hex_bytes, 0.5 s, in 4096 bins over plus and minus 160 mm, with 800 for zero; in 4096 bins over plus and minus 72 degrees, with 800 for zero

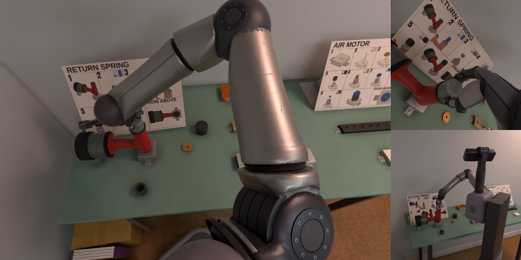R -193 498 356, 0 100 -1, -3 1 100, 38, tips 13 14 105, 21 64 105, 5 65 105, -9 34 51. Base. Head -37 57. Camera 716, 0 84 55, 100 0 0

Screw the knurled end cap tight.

8068058007FE7FBD6AB2A7DD6C889C80A8B882F80689F83E7FF80F7E0800800800800800
